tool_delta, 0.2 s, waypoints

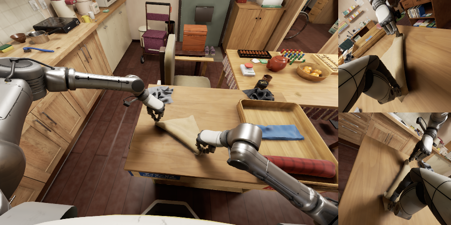R 154 600 267, 0 100 0, -83 0 56, 0, tips 17 40 133, 18 59 135, 7 47 74, -11 45 65. L -67 600 445, 0 100 0, -96 0 27, 0, tips 17 -42 134, 18 -56 136, 7 -48 68, -11 -47 60. Base. Camera 638, 0 77 63, 100 0 0

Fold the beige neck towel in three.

R500500500500500500519t498486501i498518500m500500506r500499506 L500500500500500500501t505462480i508537478m500500500r500500500 B500500500
